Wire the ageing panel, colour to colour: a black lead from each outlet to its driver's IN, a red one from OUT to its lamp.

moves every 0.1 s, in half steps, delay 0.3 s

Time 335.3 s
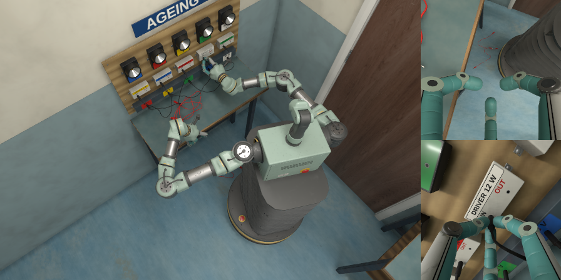C563 R480821540442502581501600498009t500488646i511507647m489506646e583803486 L469851430535590526594468486029t500523632i520489632m480488632e442809344

R535498456t500495500i504502500m496503500 L498620420463476518500e507492492
R550500440e540498519 L512634437461478517500e485496527
R565500428500498500500e552508523 L520642450461478517500e466498561
R580502425500494500500e568510530 L524646457461480517500e450496598
R598508428499490502500e588518534 L525648460461480517500e438488638
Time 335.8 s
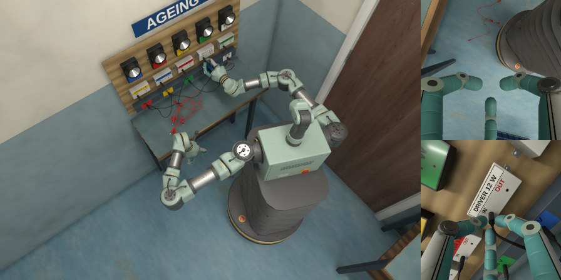C563 R484821534442502581502600499018t500483646i515509646m486508646e588804489 L466873410522597507597477510029t500523632i520489632m480488632e445809337

R615518440499484502500e610516537 L525648462461480517500e439494676
R629524448499480502500e630512534 L526650464464480516500e453518697
R637526457502476501500 L529650475471480514500e473556686
R641528458502476501500 L533650489477480512500e496590666
R641528458502474501500 L537650508489480509500e514606641
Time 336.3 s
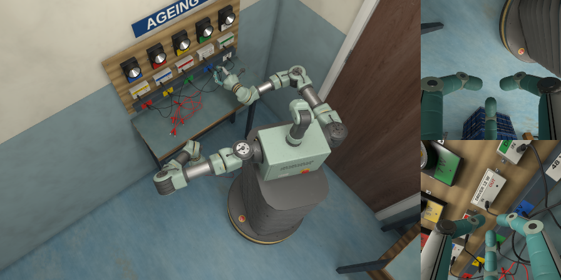C563 R503823520437502577501600498021t500482646i516509646m484509646e608806496 L470905400511597480596495529029t500523632i520489632m480488632e434808366

R641528458501474503500 L538652520496480507500
R640528460501474503500t500499500 L537648530502482507500
R640530460500474500500 L537648537504482508500
R640530460500474500500e669492457 L538648539506482508500e538580547
R638528460502474501500e667490441 L538648539508482507500e571620554
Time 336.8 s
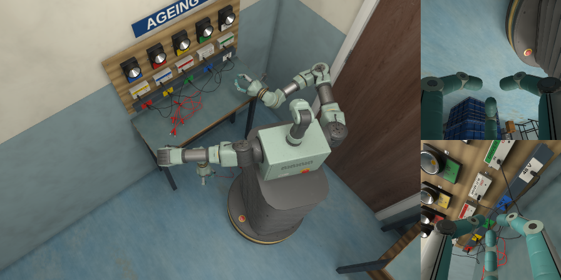C563 R532829511424501565501600499021t500482646i516509646m484509646e642807497 L476938400508595469590507542029t500523632i520489632m480488632e436829397

R629526463501476503500 L536648539508484507500
R613524466502478501500 L537648541506484508500
R586520474500482500500e612516430 L532634537506484508500
R558514483 L528618532505486506500
R530506491500494500500 L520588523505490504500
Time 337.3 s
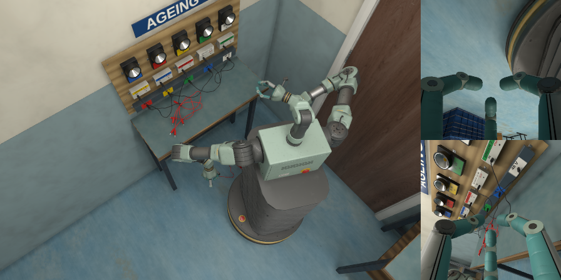C563 R560836503414500550500600500021t500481646i516509646m484509646e676806486 L484971408507596473584509554029t500523632i520489632m480488632e452855409

R512500495 L512560516503494503500
L505530510
hold
L500500500502500501500
hold
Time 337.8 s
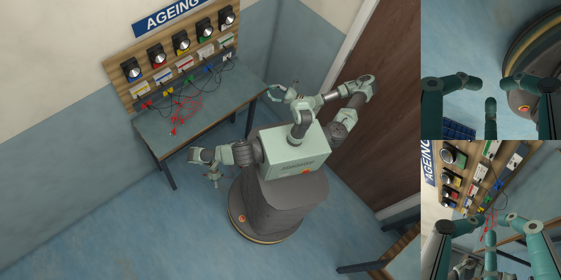C563 R570838500410500544500600500021t500481646i516509646m484509646e686808479 L489992414506597476579510561029t500523632i520489632m480488632e465869412

hold
hold
hold
L498498499
R498498499
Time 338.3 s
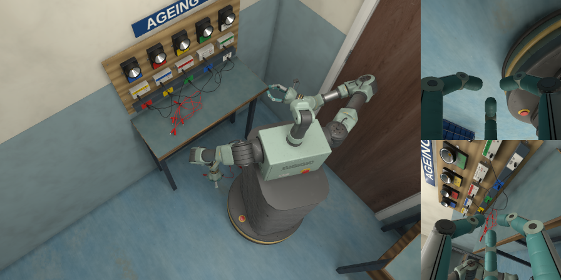C563 R570838500410500544500600500021t500481646i516509646m484509646e686808479 L489993415505597477579510561029t500523632i520489632m480488632e467870412

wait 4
R501498496 L500500500
R501506496 L500506500
R501516498e500520500 L500518500e505518504
R501530498e500532500 L501530498e503532503
R499542497e500544500 L501542498e499544502
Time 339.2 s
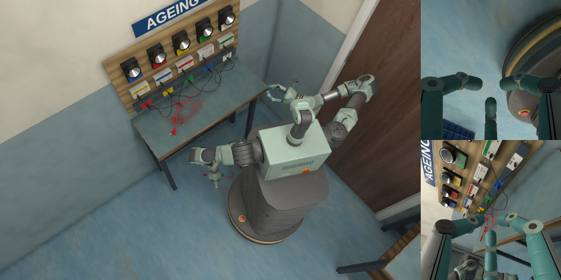C563 R570839500410500544500600500021t500481646i516509646m484509646e686808479 L489993415505597477579510561029t500523632i520489632m480488632e467870412

R499550497e499552502 L501550498e504552501
R499558497e497560501 L500560500e510560501
R501560498e498560499 L501560498e510560501
R501556498e500556500 L503556499e506558502
R501550498e500552500 L500550500e500552500
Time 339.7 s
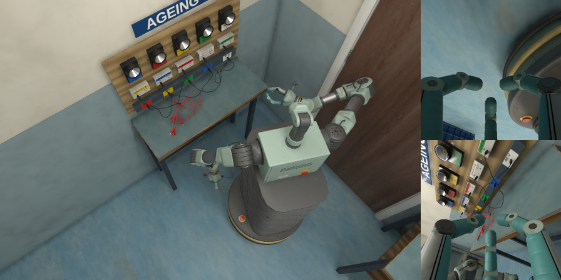C563 R570847500410500544500600500021t500481646i516509646m484509646e686818479 L489999415505597477579510561029t500523632i520489632m480488632e468880412

R501548498e500552500 L500550500e500552500
R501546498e500550500 L500548500e497552501
R501548498e500552500 L499550497e497552501
R501552498e500554500 L500550500e499554502
R501554498e500556500 L500554500e504556501
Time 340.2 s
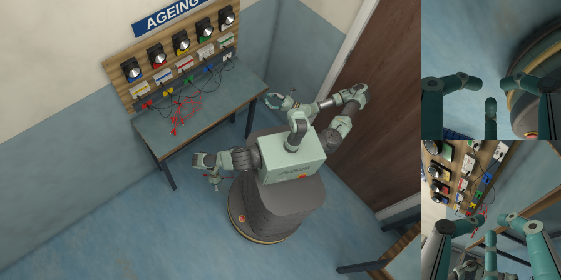C563 R570859500410500544500600500021t500481646i516509646m484509646e686830479 L489999415505597477579510561029t500523632i520489632m480488632e469892412

R501552498e500554500 L500552500e502554501
R501550498e499554502 L501552498e502554501
R501548498e499552502 L501548498e498552499
R501550498e499552502 L500550500e500552500
R500550500e499552502 L500550500e500554500
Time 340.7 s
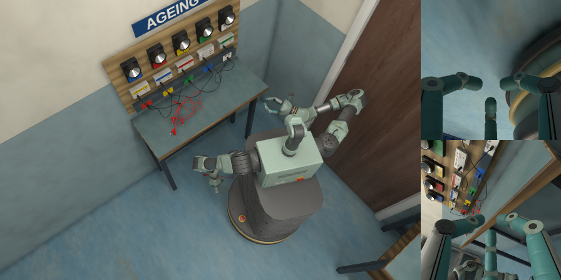C563 R570871500410500544500600500021t500481646i516509646m484509646e686842479 L489999415505597477579510561029t500523632i520489632m480488632e469904412

R500552500e499554502 L500552500e502554501
R499550497e499552502 L501550498e499552502
R499550497e500552500 L501550498e499552502
R501548498e500552500 L500548500e499552502
R501548498e500552500 L500548500e500552500
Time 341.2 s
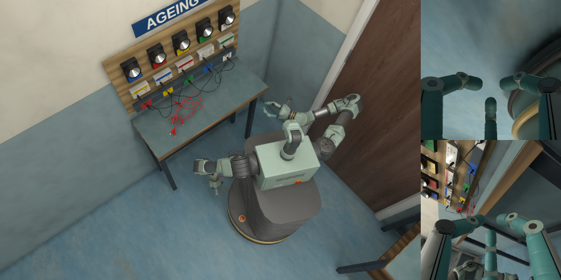C563 R570882500410500544500600500021t500481646i516509646m484509646e686853479 L489999415505597477579510561029t500523632i520489632m480488632e469915412

R501548498e500550500 L500548500e502552501
R501546498e500550500 L501548498e500550500
R501542498e500546500 L500542500e496546501
R501532498e502538501 L500532500e489538501
R501518498 L500518500e489524501
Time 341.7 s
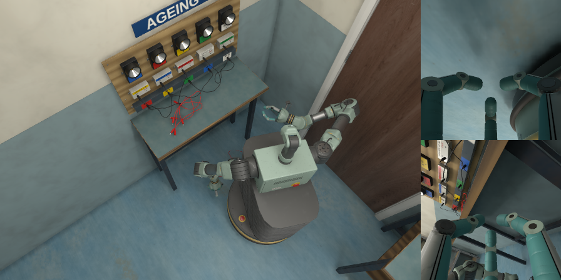C563 R570893500410500544500600500021t500481646i516509646m484509646e686864479 L489999415505597477579510561029t500523632i520489632m480488632e469926412

hold
hold
hold
L500500500
hold
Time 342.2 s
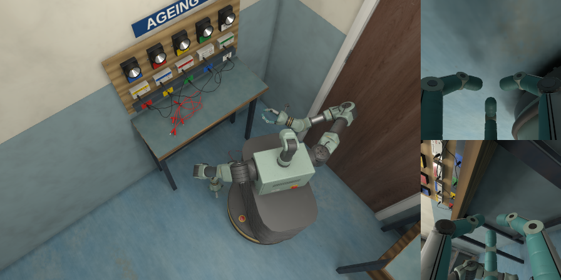C563 R570899500410500544500600500021t500481646i516509646m484509646e686869479 L489999414505597477579510561029t500523632i520489632m480488632e467931412

hold
B500500499
B500499493
B501497482
R501500498 B501494469
B501492457
B501490446
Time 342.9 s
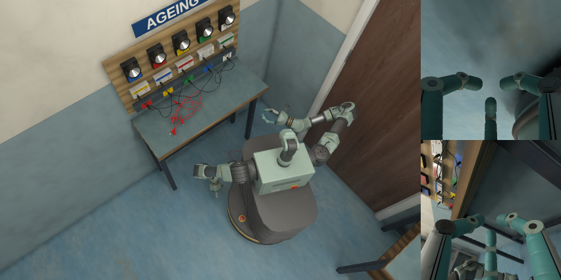C563 R571899500411500545500600500021t500481646i516509646m484509646e688869477 L490999416505597477579510560029t500523632i520489632m480488632e468931414

B501489437
B501487429
B502486423
B502485418
B502485416
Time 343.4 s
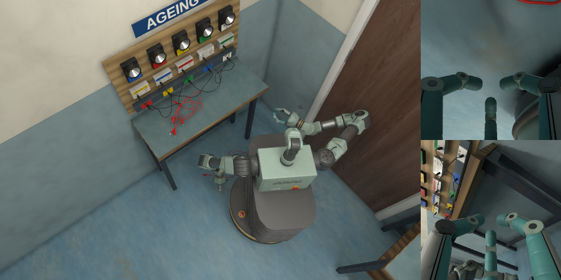C563 R596899501420500560500600500021t500481646i516509646m484509646e708869455 L501999432501597476588510545029t500523632i520489632m480488632e481931436

B501485415
B501485416
B501486419
B502486424
B502488431
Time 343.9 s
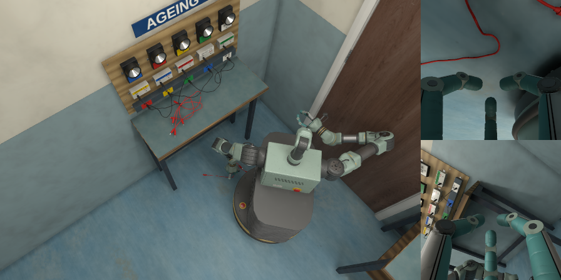C563 R635899493440500580500600500021t500481646i516509646m484509646e730869417 L524999454494597477598510518029t500523632i520489632m480488632e507931464

B501489439
B501491449
B501492460
B501495471
B500497483
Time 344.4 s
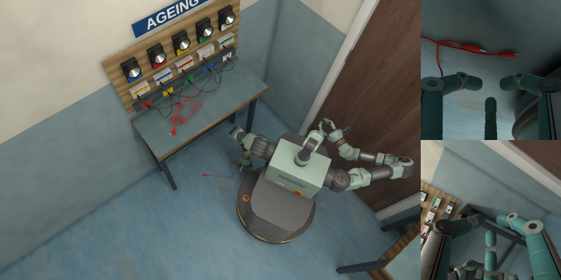C563 R666899477462500592500600500021t500481646i516509646m484509646e739869382 L549999467489597479599510494029t500523632i520489632m480488632e532931480

hold
hold
hold
hold
hold
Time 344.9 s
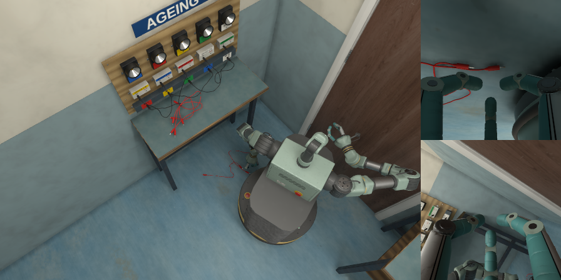C563 R674899471469500595500600500021t500481646i516509646m484509646e740869374 L556999469487597480599510487029t500523632i520489632m480488632e539931483

L499508496505498497500
L501522490510494495500
L502546480518490491500
L505564472523486486500
L506572468526486485500
L503572471524486484500
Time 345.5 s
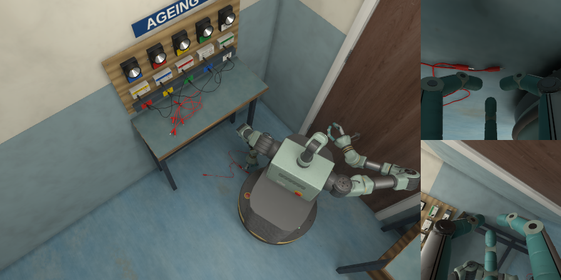C563 R674899471469500595500600500021t500481646i516509646m484509646e740869374 L556999469489598483599509489029t500523632i520489632m480488632e539934480

L501562477518490489500
L498554487513492493500
L500538494
L501526498t500496500i497501500m503502500
L502514501503500499500i496502500m504502500
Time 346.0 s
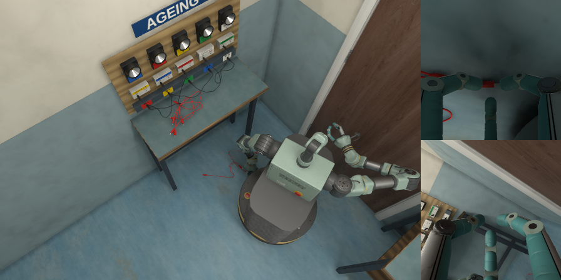C563 R674899471469500595500600500021t500481646i516509646m484509646e740869374 L557999463499600498600501499029t500523632i520489632m480488632e541945462

L500508500t500496500m504502500
L500504500t500496500i496502500m504502500
L500504500i496502501
Lm504502501
L501504498t500497501i496502501
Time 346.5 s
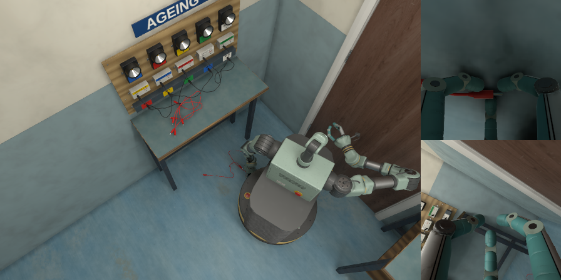C563 R674899471469500595500600500021t500481646i516509646m484509646e740869374 L557999463500600500600500500023t500519632i517491632m483490632e546948457

Lt500497501m504501501
Lt500497501m504501501
Lt500497501i497502501
Lt500497501m504501501
Lt500497501i499501501
